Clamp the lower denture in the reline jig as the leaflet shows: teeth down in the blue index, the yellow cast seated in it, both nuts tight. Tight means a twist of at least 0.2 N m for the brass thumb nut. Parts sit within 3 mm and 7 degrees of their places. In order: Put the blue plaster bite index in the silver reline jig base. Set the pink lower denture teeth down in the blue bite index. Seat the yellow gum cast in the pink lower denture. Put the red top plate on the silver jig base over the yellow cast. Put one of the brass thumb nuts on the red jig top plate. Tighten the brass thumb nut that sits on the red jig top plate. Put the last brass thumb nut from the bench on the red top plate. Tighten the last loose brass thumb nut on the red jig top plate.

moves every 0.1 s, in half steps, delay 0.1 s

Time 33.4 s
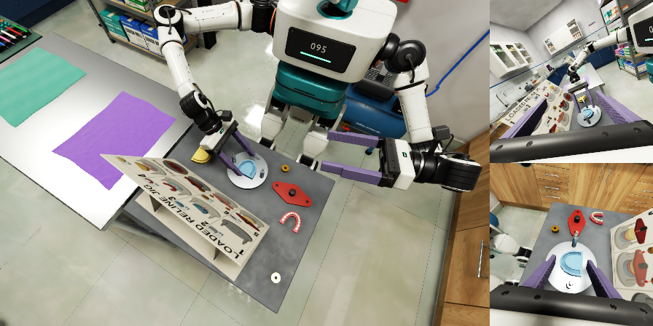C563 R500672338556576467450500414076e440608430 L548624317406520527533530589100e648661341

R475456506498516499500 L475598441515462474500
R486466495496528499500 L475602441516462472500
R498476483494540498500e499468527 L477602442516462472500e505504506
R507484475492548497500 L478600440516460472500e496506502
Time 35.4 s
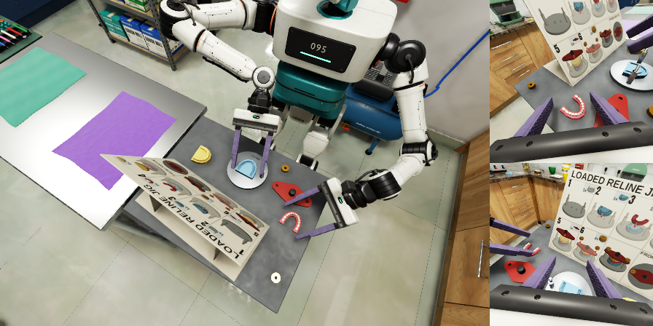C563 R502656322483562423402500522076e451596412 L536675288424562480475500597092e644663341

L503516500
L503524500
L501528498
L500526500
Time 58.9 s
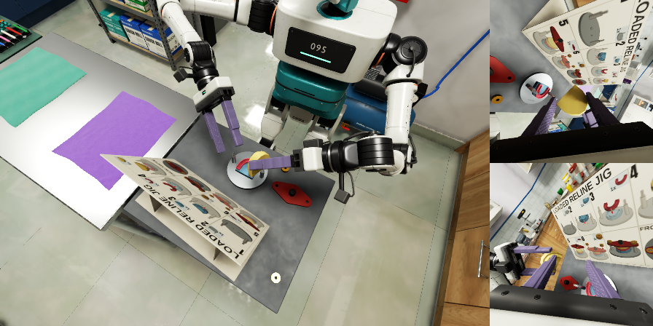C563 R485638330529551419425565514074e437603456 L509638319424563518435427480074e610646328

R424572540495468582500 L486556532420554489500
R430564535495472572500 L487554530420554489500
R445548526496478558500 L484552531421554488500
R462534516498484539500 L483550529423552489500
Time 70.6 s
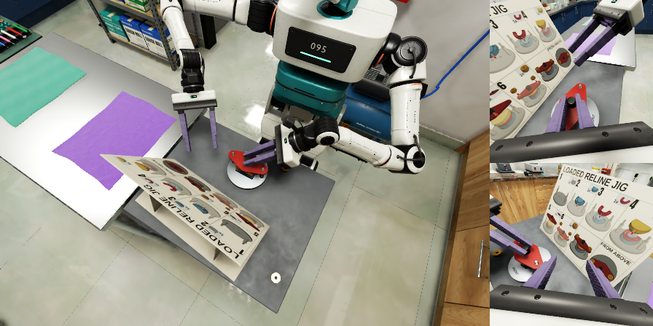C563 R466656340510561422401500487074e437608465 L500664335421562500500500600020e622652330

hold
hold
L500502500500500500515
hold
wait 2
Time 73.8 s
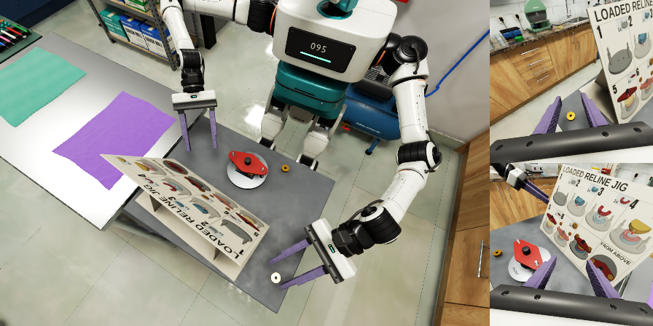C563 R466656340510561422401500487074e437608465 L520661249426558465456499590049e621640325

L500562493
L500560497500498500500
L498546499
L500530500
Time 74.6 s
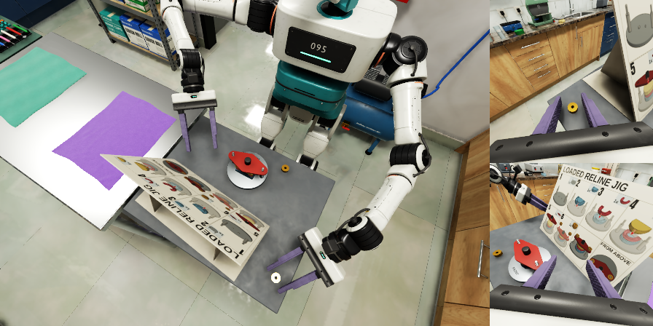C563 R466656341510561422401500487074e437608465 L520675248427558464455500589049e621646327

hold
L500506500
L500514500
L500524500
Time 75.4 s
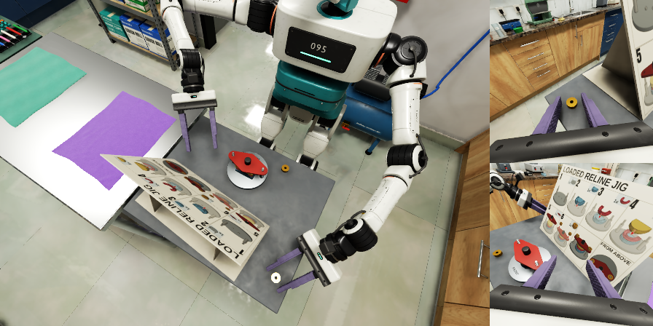C563 R466656340510561422401500487074e437608465 L520681248426557463455500590049e620649328

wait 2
L500500500500500500460
L500500500500500500460
L500500500500500500460
hold
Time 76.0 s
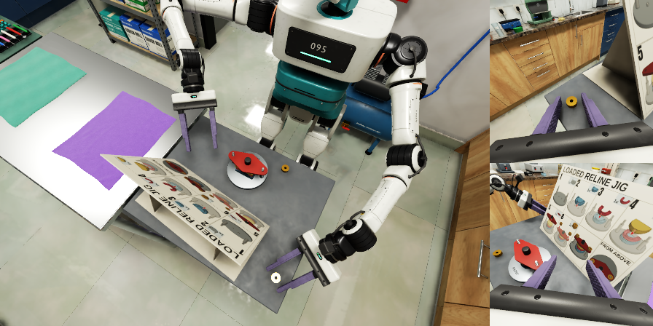C563 R466656341510561422401500487074e437608465 L520682248426557463455500589034e620649328

L500500500500500500466
hold
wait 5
R500490500 L500484500
R504478501500498500500 L500464500
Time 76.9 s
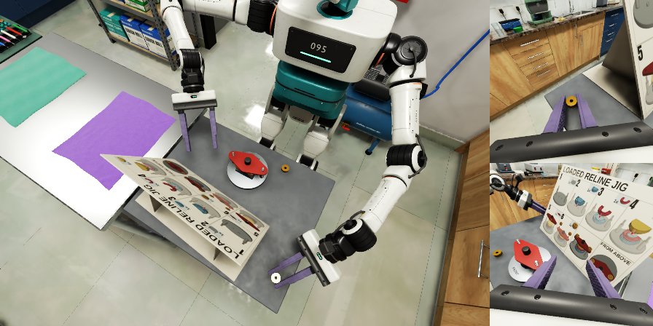C563 R466655340511561422401500487074e437608465 L520681248426557463455500590026e620649328

R513472503500494500500 L500438500
R526476505498488499460 L500424500
R544492508498480499460 L500416503
R556508510496474499460e501498498 L500420510500502500500
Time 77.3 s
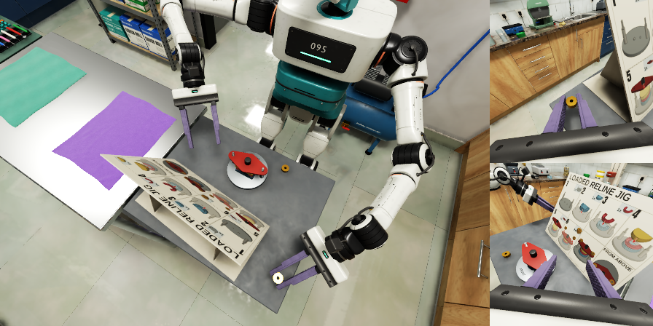C563 R472651342518561423402500478074e437607465 L520665248427557463455500589026e622642325

R563518510496472499500 L495438534500510500500
R566520513497472498500 L491458561500518500500
R567522514497470498460 L490478588502524501500
R566522515497470498466 L487494609502528501500
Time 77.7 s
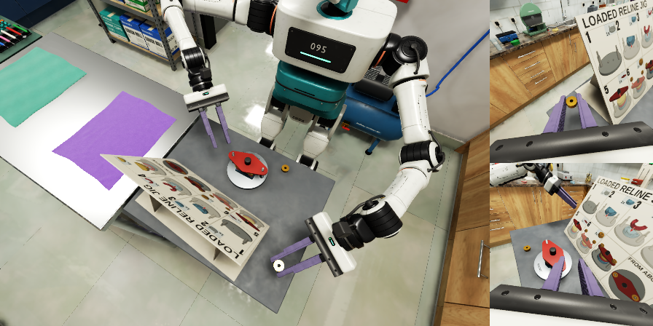C563 R486655344535558427409500458034e437608464 L519655260423557472466500594026e626640325

R565522514497470498500 L487498616500532500500
R565522514497470498500 L487500619500534500500
R562524515497472498500 L487500619503532500500
R556526512496474499500 L487500619503532500500
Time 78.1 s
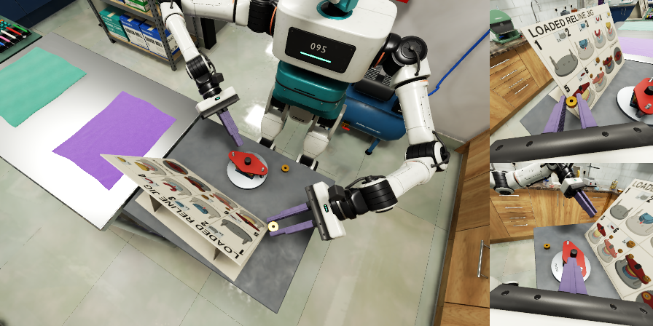C563 R500660347551556435421501439000e436611460 L516655286418557490488500599026e632644327

R544536511496480499500 L487498619502532501500
R528546509498486499500 L489498617500532500500
R515554504 L490498618500532500500
R504556501 L490500616503532500500
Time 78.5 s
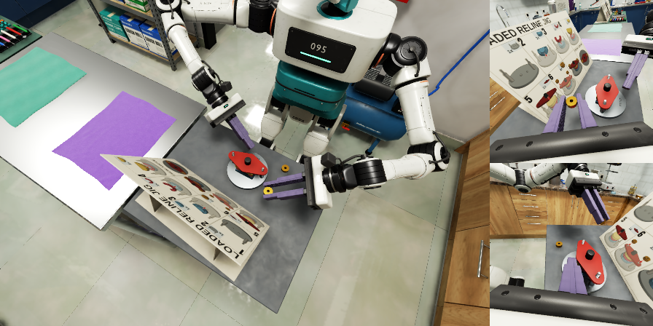C563 R507669349558555440428500430000e436615455 L514654311418557508511501599026e634646328

R500544500500500500500e498510489 L492510600503528500500
R499528502 L492518580500522500500
R499514502 L495524546500514500500
L498524519
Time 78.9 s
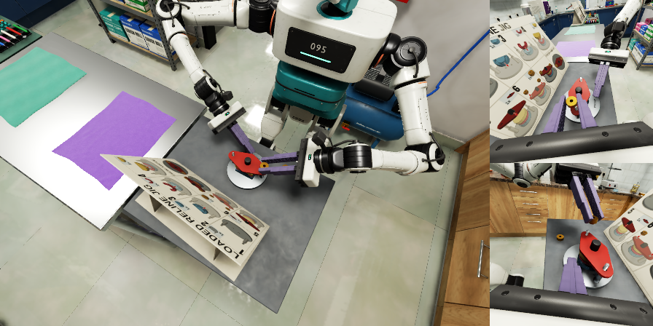C563 R507676349558555440428500430000e436617454 L513657328421557522527500596026e633649329

L500516503
hold
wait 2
R500502500 L500500500
R501506498 L500502500
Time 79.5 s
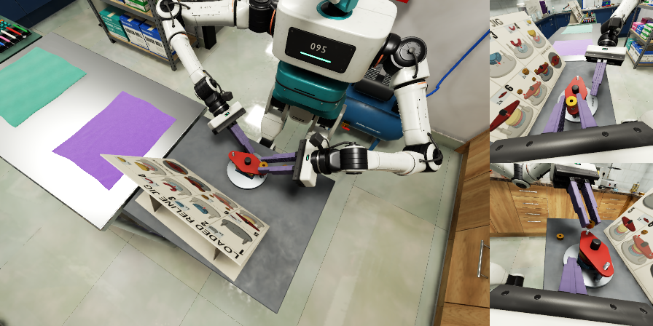C563 R507676349558555440428500430000e436617454 L513660329421557522527500596026e633650330

R501510498 L500506500499500502500
R500510500 L498512499
R502508501 L498516499
R502508501 L500518500
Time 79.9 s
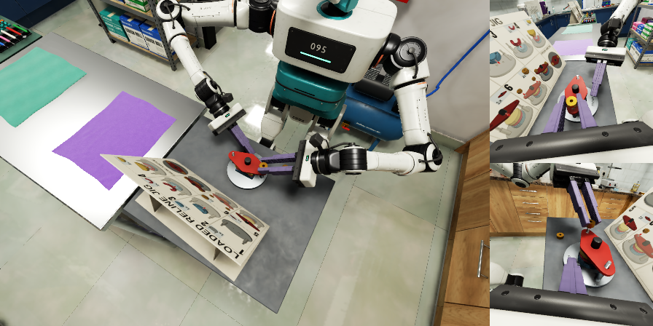C563 R507678349558555440428500430000e436618453 L513661328421557522527500596026e634651330

L500514500
R499506502501498498500 L500510500
hold
hold
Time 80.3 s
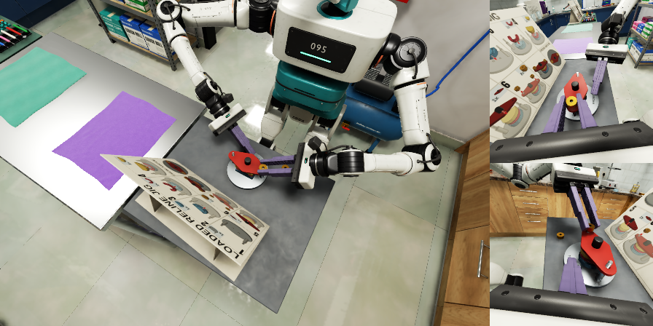C563 R507678349559554440429500430000e436619453 L513664329421557522527500596026e634652331

R499506502502500501500
hold
hold
L500502500500500500515
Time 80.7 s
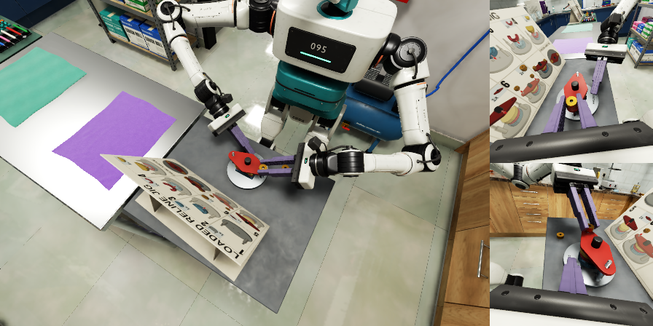C563 R507678349559554440429500430000e436618453 L513664329421557522527500596026e634652331

L500502500500500500510
hold
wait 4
L500500500500500497500
L501500498497500490500
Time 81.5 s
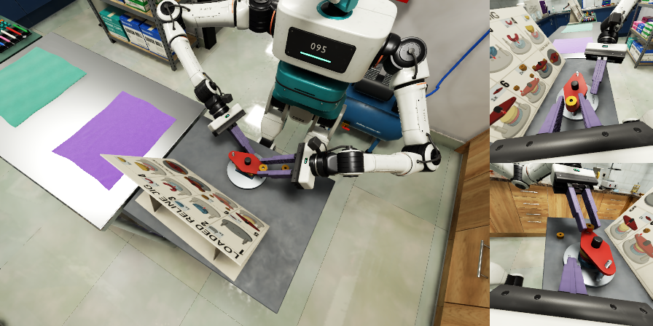C563 R507678349559554440429500430000e436618454 L513664329421557522527500596036e634652331

L504500498496500482500
L504500498494500475500
L505500496490500470500
L507502498490500464500
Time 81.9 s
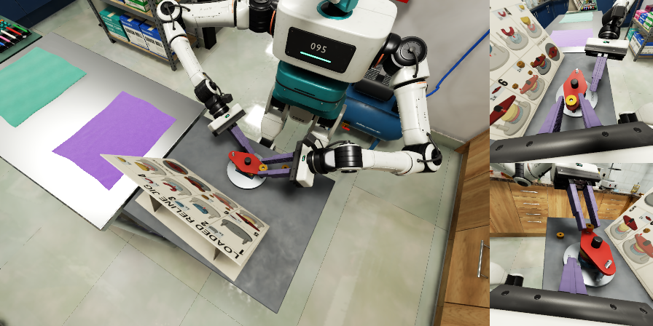C563 R507678349559554440429500430000e436618454 L514664328430569520527500596036e628645327

L507500498491500463500
L504500498491500463500
L501500498489500462500
L500500500489500462500
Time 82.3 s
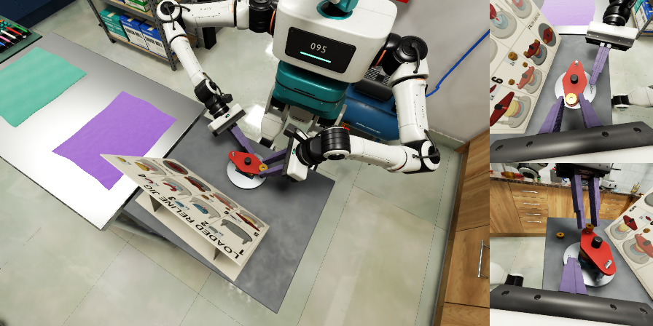C563 R507678349559554440429500430000e436618453 L515664328452586514527500596036e614634323

L500502500489500462500
L500502500490500464500
L500502500490498464500
L500504500491492466500
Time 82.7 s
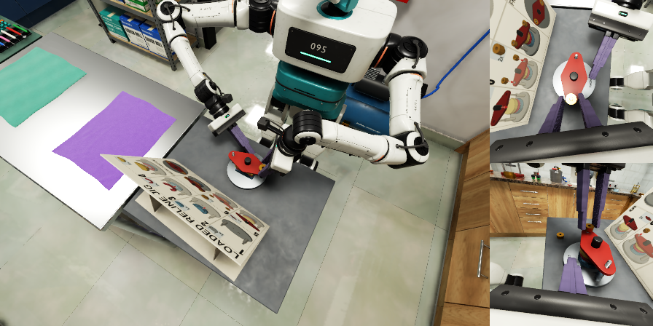C563 R507678349559554440429500430000e436618453 L515665328478597507527500596036e598624324

L500502500493480470500e445450516
Re500498497 L500502500495464476500e463444512
R502506501 L501500498498444486500
L501502498500428493500e489468504
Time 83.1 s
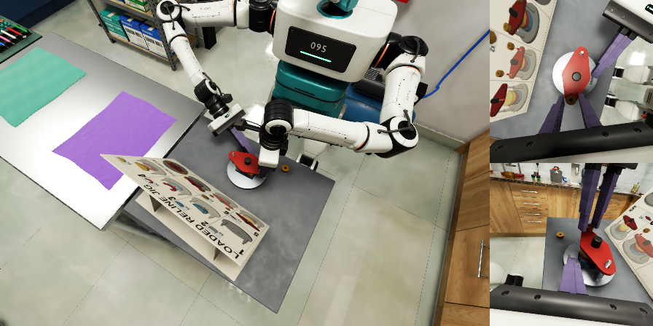C563 R507678349559554440429500430000e436618453 L515665328498600501506500600036e589614327

L500500500500416497500
L498500499500410500500
L500502500500408500500
L498502499500408500500
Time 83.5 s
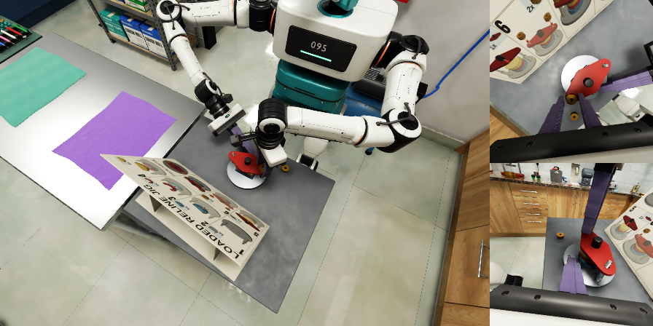C563 R507678349559554440429500430000e436618453 L515665328500600500446500584036e589611327

L498502499500408500500
L500500500500408500500
L500500500500406500500
L500500500500406500500
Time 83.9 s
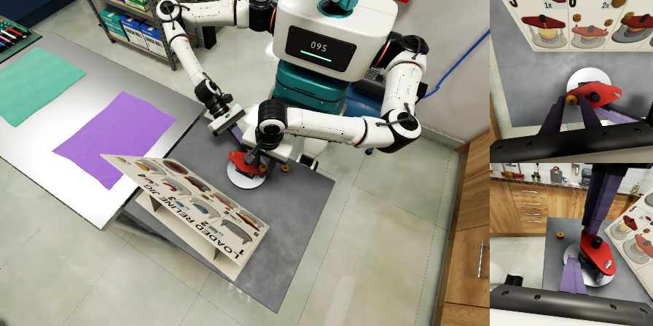C563 R507678349559554440429500430000e436618453 L515665328500600500404500529036e589611327

L500502500500408500500
L500502500500408500500
L500500500500408500500
L498500499501410498500
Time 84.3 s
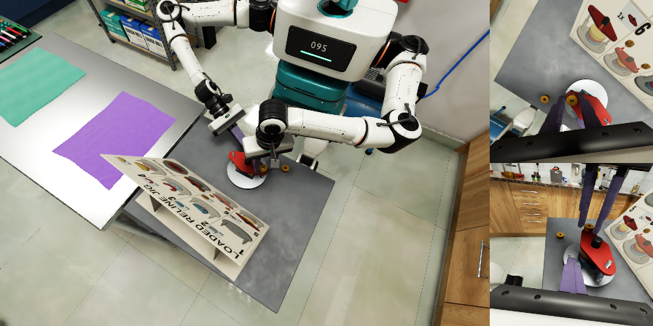C563 R507678349559554440429500430000e436618453 L515666328500600500408500461036e589612327

L498500499501420498500
L500500500500432500500
L500500500500450500500
L500502500500468500464
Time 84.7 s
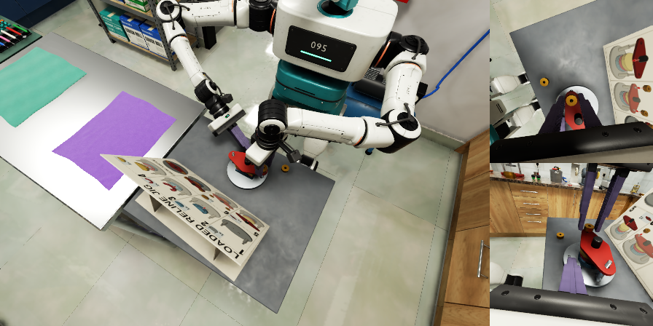C563 R507678349559554440429500430000e436618453 L515666328500600500443500417036e589612327

hold
L500500500500496500500
hold
hold
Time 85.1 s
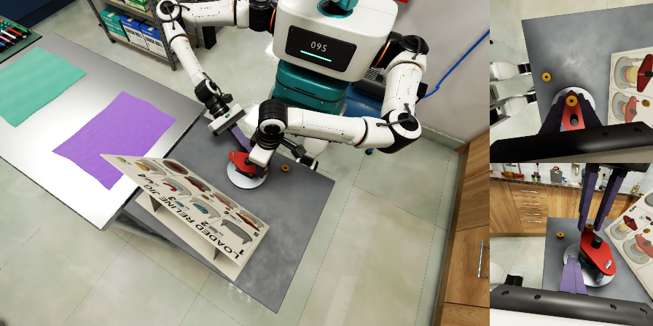C563 R507678349559554440429500430000e436618453 L515666328500600500452500412026e589612327

hold
hold
L500502500
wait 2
L500502500500546500500
L500502500500590500500
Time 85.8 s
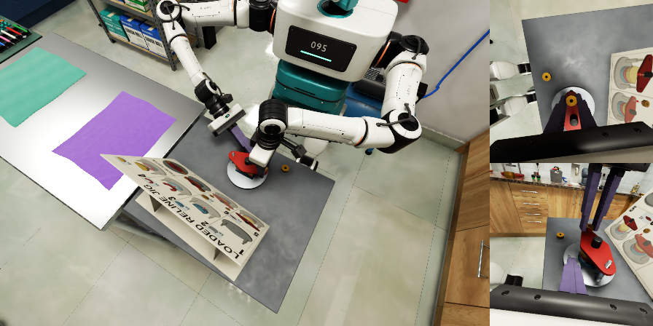C563 R507678349559554440429500430000e436618453 L515666328500600500449500414025e589612327

L500502500500606500500
L500502500500606500500
L500502500500606500500
L500502500500606500500
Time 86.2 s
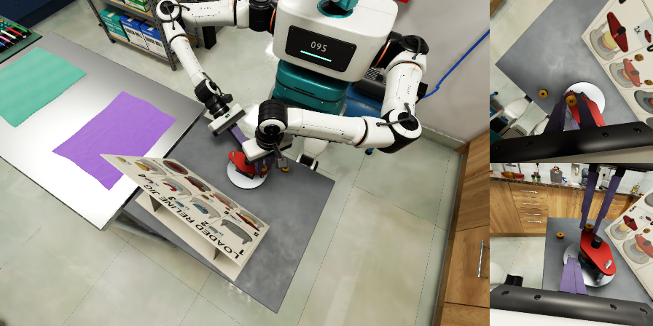C563 R507678349559554440429500430000e436618453 L515666328500600500403500476025e589611327

L500502500500606500500
L500502500500608500500
L502502501500608500500
L502504501500606500500
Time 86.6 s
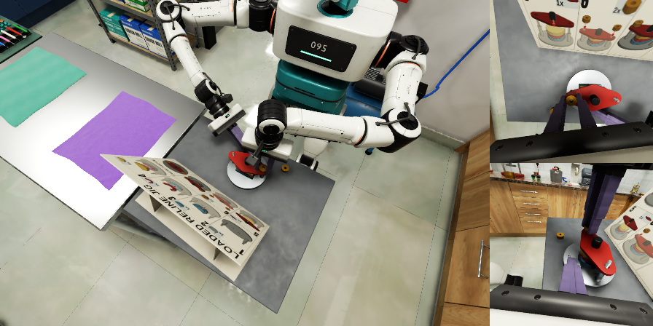C563 R507678349559554440429500430000e436618453 L515666328500600500416500554025e589611327

L502504501500606500500
L501502498502606501500
L500502500502608501500
L500504500500608500500
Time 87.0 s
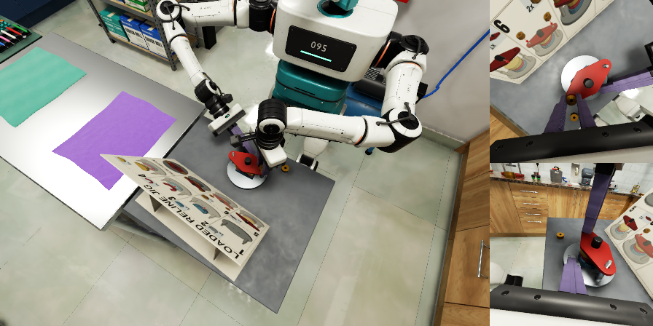C563 R507678349559554440429500430000e436618453 L515666328500600500480500598024e589611327

L500504500500606500500
L500504500500606500500
L500504500500606500500
L500504500500606500500
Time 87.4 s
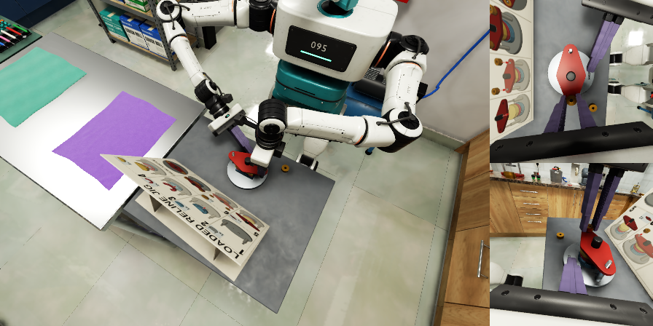C563 R507678349559554440429500430000e436618453 L515666328500600500557500582024e589611327

L500504500500608500500
L500504500500608500500
L500504500500606500500
L500504500500606500500
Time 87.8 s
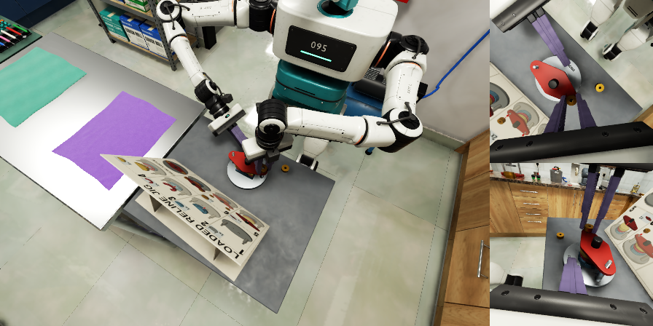C563 R507678349559554440429500430000e436618453 L515666328500600500599500516024e589611327

L500504500501608498500
L500504500500608500500
L500504500500606500500
L502504501500606500500
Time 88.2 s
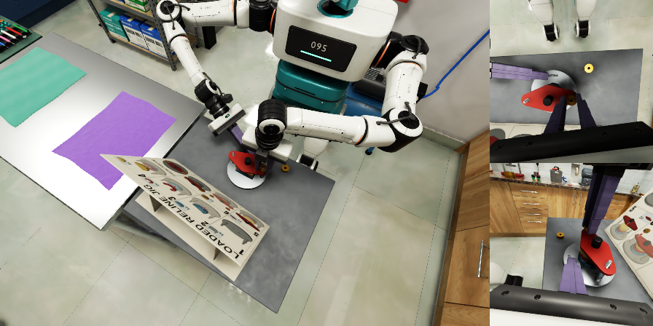C563 R507678349559554440429500430000e436618453 L515666328500600500580500440024e589610327

L502504501500606500500
L503504500501600498500
L501504498501562498500
L501504498500522500500
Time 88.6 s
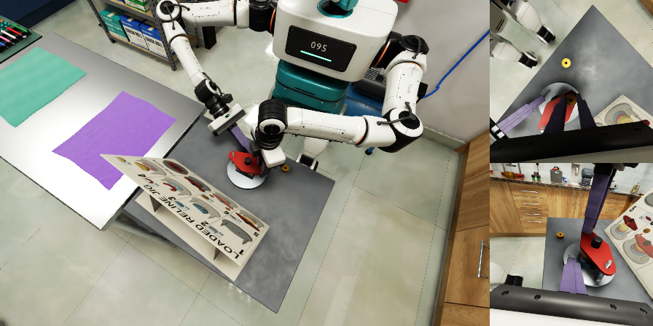C563 R507678349559554440429500430000e436618453 L515666328500600500519500402024e589610327

hold
hold
L501504498501500498515
L501504498501500498510
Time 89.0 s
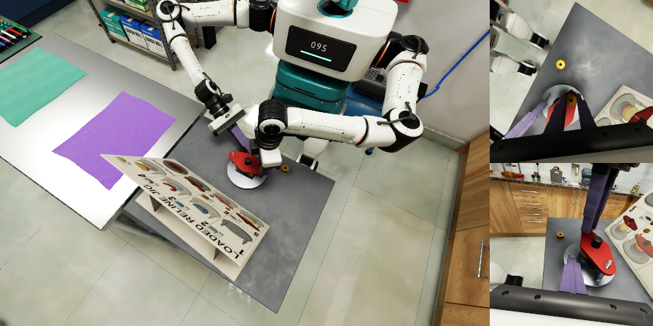C563 R507678349559554440429500430000e436618453 L515666328500600500514500401024e589610327

hold
L501504498500498500500
hold
L500500500
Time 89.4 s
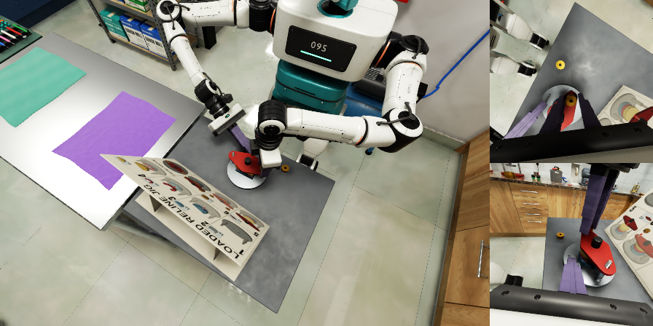C563 R507678349559554440429500430000e436618453 L515666328500600500514500401034e589611327

L500498500500492500500
L500498500500456500500
L500500500500416500500e497508500
L500500500500400500500
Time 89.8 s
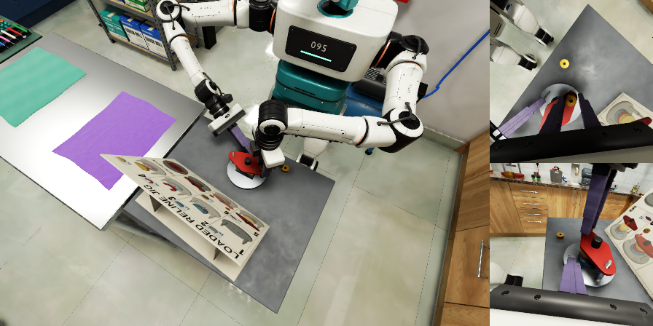C563 R507678349559554440429500430000e436618453 L515666328500600500545500411034e589611327

L500502500501396498500
L498500499500396500500
L498500499500396500500
L500500500500396500500
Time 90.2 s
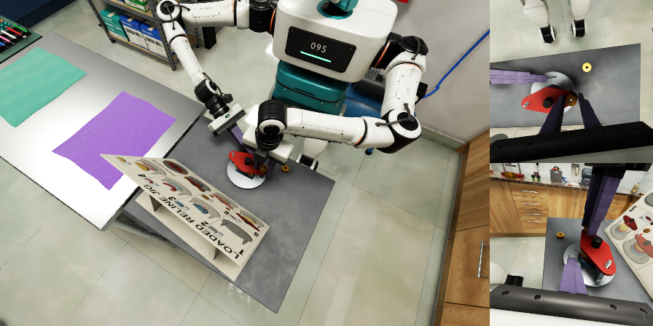C563 R507678349559554440429500430000e436618453 L515666328500600500595500469034e589612327

L500502500500396500500
L500502500500396500500
L500500500500396500500
L500500500500396500500
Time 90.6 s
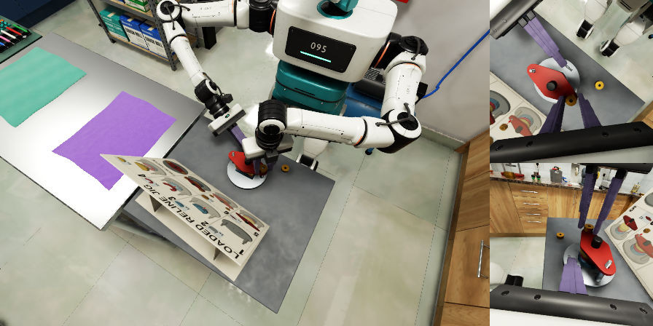C563 R507678349559554440429500430000e436618453 L515666328500600500589500545034e589611327

L498500499500396500500
L498500499500396500500
L500500500500396500500
L500502500500396500500
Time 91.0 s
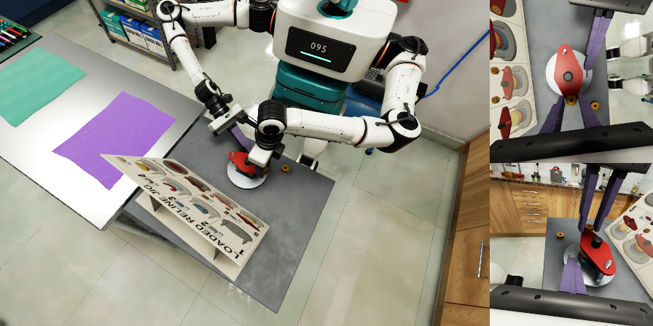C563 R507678349559554440429500430000e436618453 L515666328500600500531500595034e589611327

L500502500500396500500
L500500500500396500500
L500500500500396500500
L498500499500396500500
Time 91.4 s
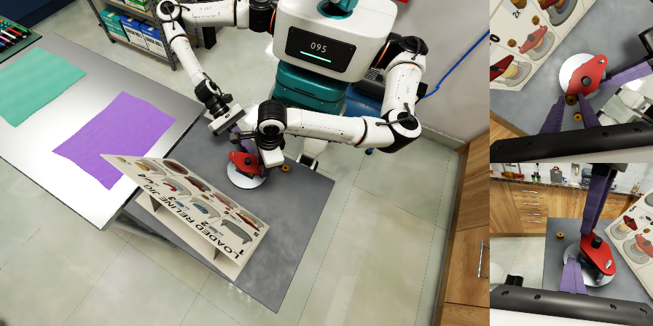C563 R507678349559554440429500430000e436618453 L515666328500600500455500589034e589611327

L498500499500396500500
L500500500500396500500
L500500500500396500500
L500500500500396500500
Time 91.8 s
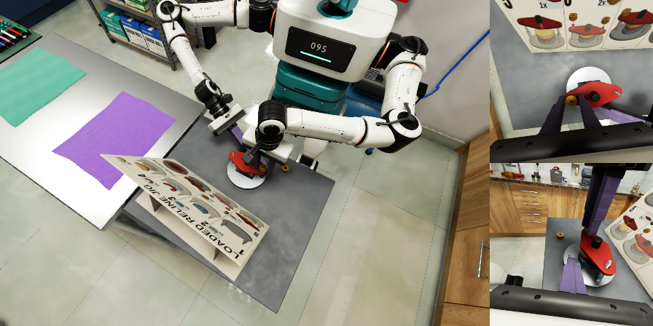C563 R507678349559554440429500430000e436618453 L515666328500600500405500531034e589611327

L500502500500404500500
L500502500500440500500
L500500500501478498500
hold
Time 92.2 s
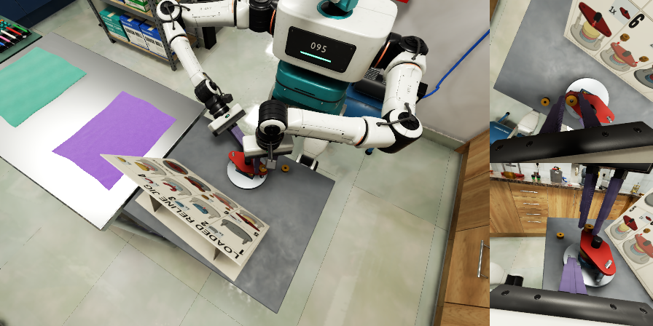C563 R507678349559554440429500430000e436618453 L515666328500600501401500485034e589611327

L500500500500500500466
hold
hold
hold
